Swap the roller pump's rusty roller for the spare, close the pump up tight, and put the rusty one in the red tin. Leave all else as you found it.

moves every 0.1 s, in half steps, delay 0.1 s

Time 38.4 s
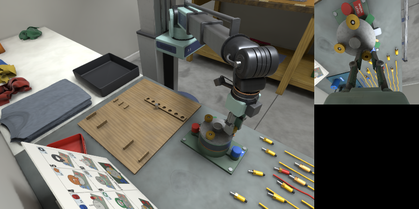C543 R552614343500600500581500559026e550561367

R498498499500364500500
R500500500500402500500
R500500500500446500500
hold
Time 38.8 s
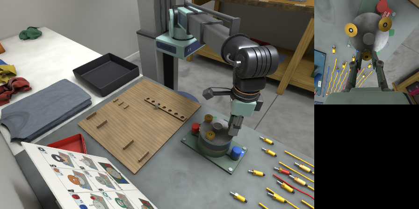C543 R552614343500600500518500598026e550561367

hold
hold
hold
R500484500
R500468500
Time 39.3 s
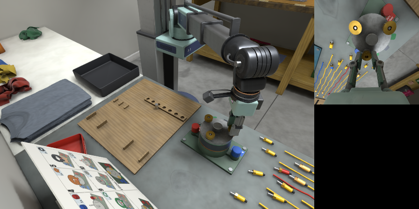C543 R552614343500600500509500600026e550561367

R494450504500508500500
R481444514500518500500
R447454536500536500500
R413472560500552500500
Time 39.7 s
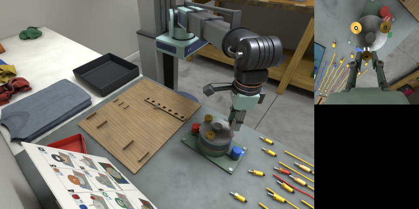C543 R551607343500600500513500599026e550555368

R385486583500564500500
R372496593500568500500
R369500596500570500500
R367504595500572500500
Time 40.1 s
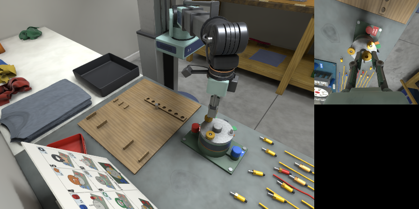C543 R535603355500600500544500590026e535552379

R368514593500576500500
R373532591500582500500
R387566579502588501500
R409598565502592501500
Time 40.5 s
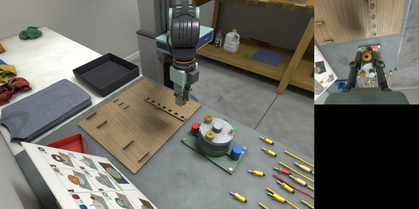C543 R513606371501600499578500562026e515554395

R438624543502588501500
R463632525499576502500
R484612513499558502500
R493584506499538502500
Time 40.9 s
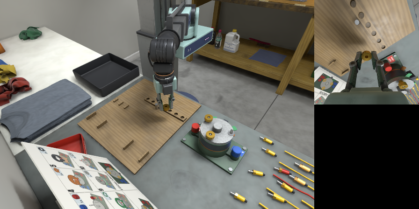C543 R500624380501600500599500516026e505571404

R499554502500520500500
R500536500
R500520500
R500510500500500500512
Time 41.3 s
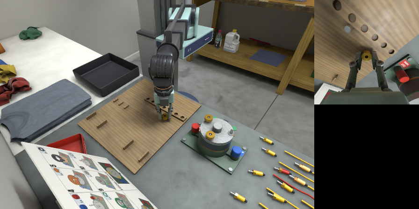C543 R499636380500600500600500499026e505581405

hold
hold
hold
hold
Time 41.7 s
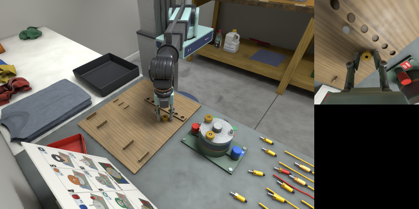C543 R499637380500600500600500499038e505582405

hold
R500486500500502500500
R500468500500508500500
R502442501500532500500
R503420499500560500500
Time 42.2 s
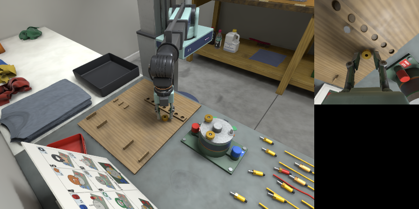C543 R499633380500600500600500494038e505578405

R509404495500588500500
R516398489500606500500
R528404482500616500500
R539414476500620500500
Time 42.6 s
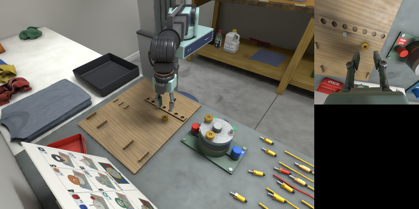C543 R501619379500600500586500449038e506568404

R554428467500622500500
R566444459500622500500
R581460450501622498500
R590474443501620498500
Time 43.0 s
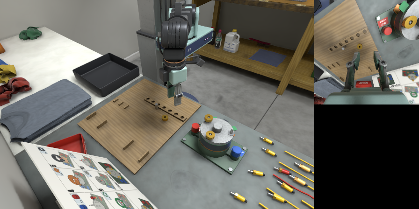C543 R512606373500600500525500403038e515555396

R601484437500620500500
R607494435500620500500
R603510438500620500500
R587524446498614499500
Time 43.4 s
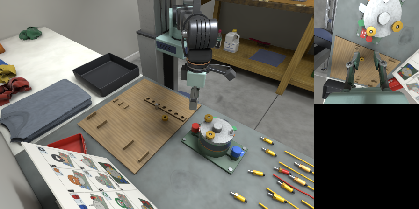C543 R527604363500600501465500406038e526553389

R560532463498592499500
R533534479498566499500
R512524492500538500500
hold
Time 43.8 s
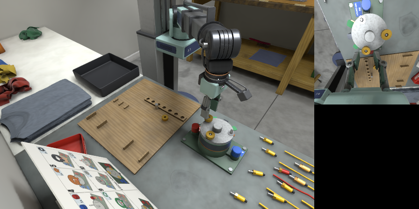C543 R536609357500600500424500435038e536557382

hold
hold
hold
R502512501
R501522503
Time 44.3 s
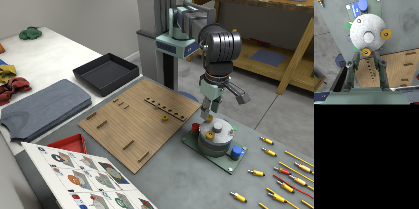C543 R536610357500600500421500439038e537558381

R501528503
R499526502
R500518500
R500512500
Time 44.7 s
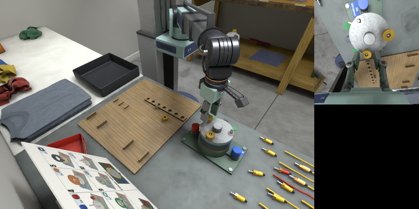C543 R537614357500600500421500439038e537562382

hold
hold
R500500500500500500480
hold
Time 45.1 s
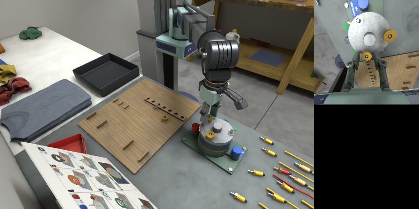C543 R537616357500600500421500439038e537563382

hold
hold
hold
hold
R500500500500454500500
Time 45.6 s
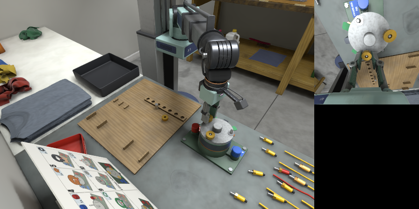C543 R537615357500600500421500439027e537563382

R500500500500408500500
R500500500500370500500
R500500500500358500500
R500500500501356498500
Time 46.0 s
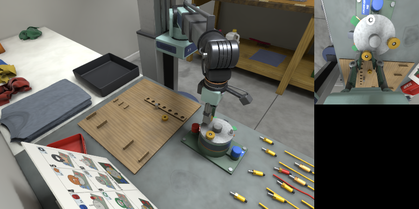C543 R537615357500600500460500408026e537563382

R500500500501356498500
R500500500501356498500
R500500500500354500490
R500500500500354500500
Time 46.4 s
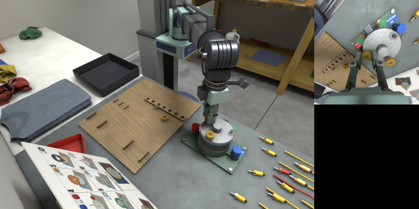C543 R537615357500600500531500405026e537563382

R500500500500354500500
R500500500500356500500
R500498500500356500500
R500498500500356500500
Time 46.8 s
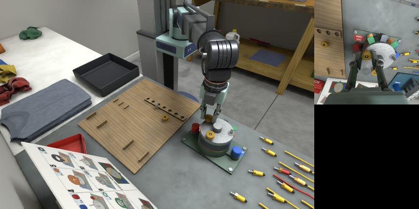C543 R537615357500600500592500460026e537563382

R500498500500354500500
R500498500500354500500
R500498500500356500500
R500498500500356500500
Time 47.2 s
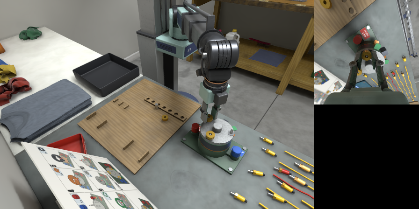C543 R537615357500600500591500541026e537563382

R500498500500356500500
R500498500500354500500
R500498500500354500500
R500498500500354500500
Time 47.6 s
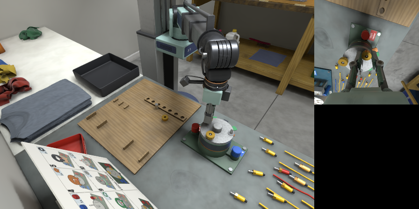C543 R537615357500600500531500595026e537563382

R500498500500356500500
R500498500500356500500
R500498500500356500500
R500498500500354500500
